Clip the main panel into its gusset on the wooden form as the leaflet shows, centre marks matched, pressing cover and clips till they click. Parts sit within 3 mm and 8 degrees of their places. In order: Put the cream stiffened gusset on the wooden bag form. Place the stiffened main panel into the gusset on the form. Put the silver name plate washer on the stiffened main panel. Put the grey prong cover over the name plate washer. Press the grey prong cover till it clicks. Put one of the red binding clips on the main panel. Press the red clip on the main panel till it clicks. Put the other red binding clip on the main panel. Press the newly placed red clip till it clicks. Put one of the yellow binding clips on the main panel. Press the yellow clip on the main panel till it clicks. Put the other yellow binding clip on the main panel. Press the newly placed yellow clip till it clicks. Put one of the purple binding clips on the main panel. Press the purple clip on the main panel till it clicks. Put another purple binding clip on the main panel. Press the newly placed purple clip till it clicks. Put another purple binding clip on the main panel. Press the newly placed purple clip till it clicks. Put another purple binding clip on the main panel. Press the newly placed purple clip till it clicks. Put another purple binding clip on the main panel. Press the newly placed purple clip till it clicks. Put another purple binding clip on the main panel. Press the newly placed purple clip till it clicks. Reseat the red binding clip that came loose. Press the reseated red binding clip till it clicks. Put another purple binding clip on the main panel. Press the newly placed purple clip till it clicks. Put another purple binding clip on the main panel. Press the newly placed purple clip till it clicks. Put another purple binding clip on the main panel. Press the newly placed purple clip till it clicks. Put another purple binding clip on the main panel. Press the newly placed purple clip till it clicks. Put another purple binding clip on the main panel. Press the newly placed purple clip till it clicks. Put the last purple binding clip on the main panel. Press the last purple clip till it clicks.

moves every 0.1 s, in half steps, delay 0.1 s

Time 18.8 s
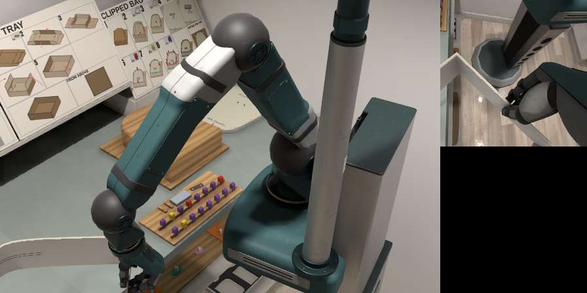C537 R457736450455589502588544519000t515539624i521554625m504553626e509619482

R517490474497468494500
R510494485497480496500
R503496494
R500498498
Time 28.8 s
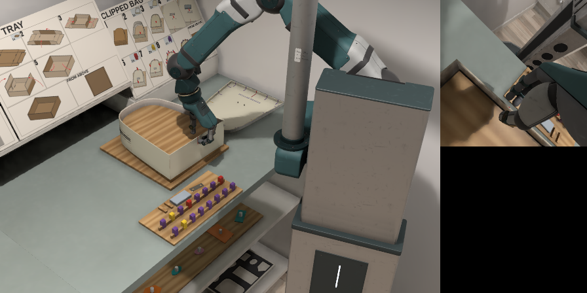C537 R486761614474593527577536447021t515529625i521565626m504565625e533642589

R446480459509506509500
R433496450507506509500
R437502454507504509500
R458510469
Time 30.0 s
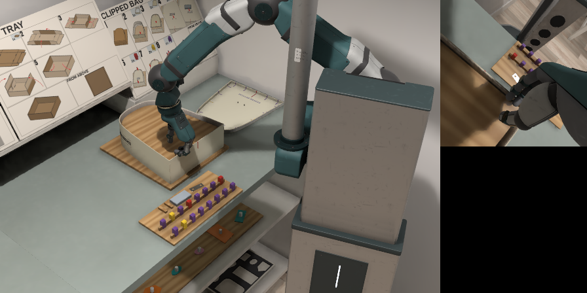C537 R470763603468588535571546447021t515529625i521565626m504565625e528645581

hold
R502484502t500503499i500498499m500499499
R502470502500504500500t501507498i500495499m500498499
R507468507504522499500t501508498i500495499m500497499
R514476514508546497500
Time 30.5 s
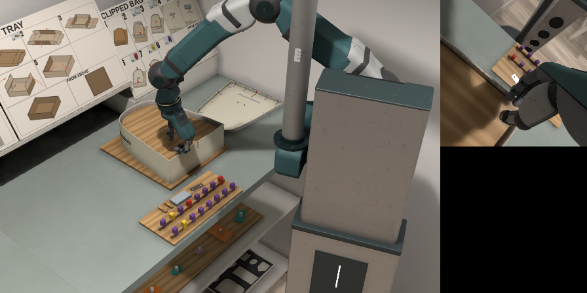C537 R470761603468588535571547446019t515530624i521564625m504564625e529643581

R519486524509566495500t500497501i500502501m500501501
R522494529511578494500t500499500i500499500m501500500
R522500531513584494500t499496501i500501500m500501500
R523502533513586494500t500502500i500498500m500499500
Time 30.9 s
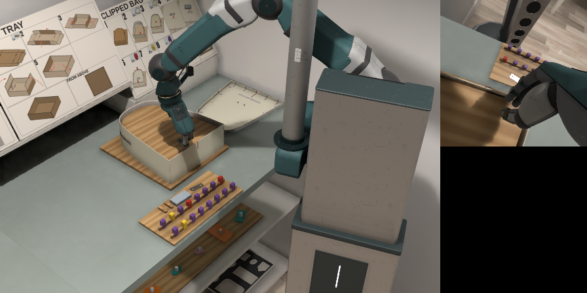C537 R474757608490586550543549425013t516534623i521561625m504563625e530643583

R523502533513584494500t500505499i500497499m500498500
R523502535513584494500
R523502537513584494500t500498500i500501500m500501500
R521502540513586494500t500500501i500499500m499500500
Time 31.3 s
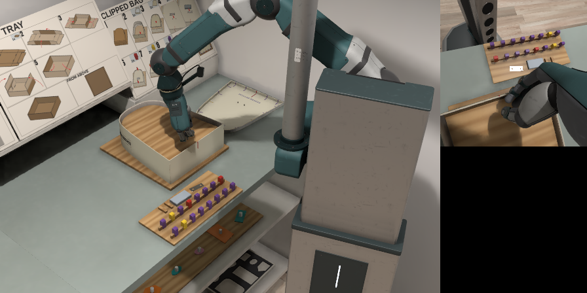C537 R480757615526580554496557418007t516538623i521558624m504561625e530645588

R523502539513586492500t500496501i500503501m500500501
R524500541513584492500t500502500i500499500m500498500
R524500541513584492500t499497501i500502501m501500500
R524500543513584492500
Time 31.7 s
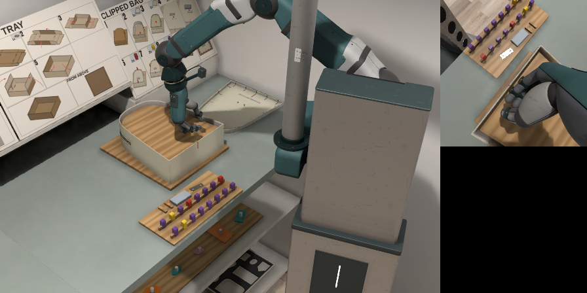C537 R486757623559573534454565440010t516535623i521559625m504561625e531648594

R526502545513584492500
R528502545513584492500
R528500545513584492500t500499500m499500500
R530500544513584490500
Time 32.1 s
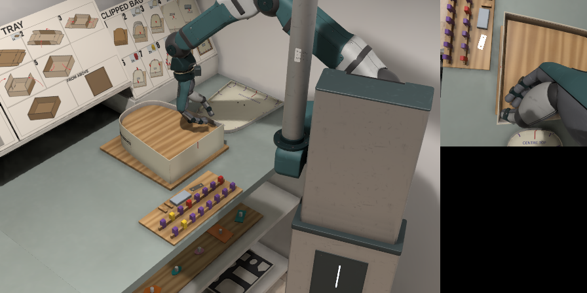C537 R492757631574568499433572482013t515533624i521560625m505561625e534649602

R532500546511584491500
R534502546511584491500
R534502544511584489500
R534502542511584489500
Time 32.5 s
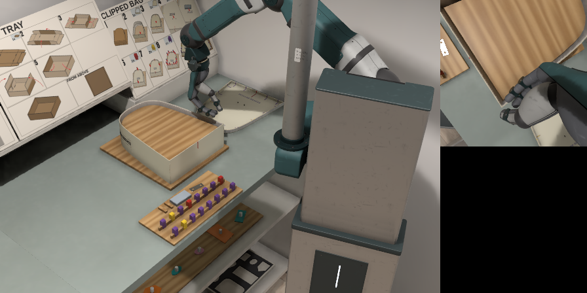C537 R498757638568565466439576522013t515533624i521560625m504561625e539650610

R536502542511584489500
R538502541513584488500
R537504539510584487500
R537508537510584487500
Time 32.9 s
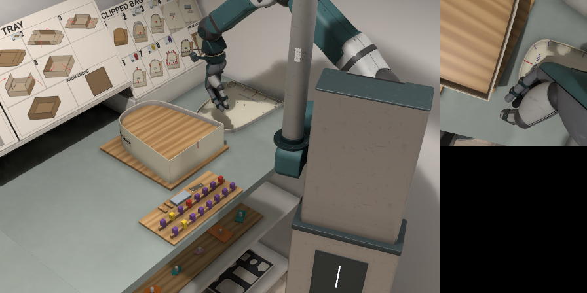C537 R506758647539564433477577560013t515532624i521560625m504561625e545649616

R535510536510582487500
R535512534512582486500
R536514530510584485500
R536514528510584485500
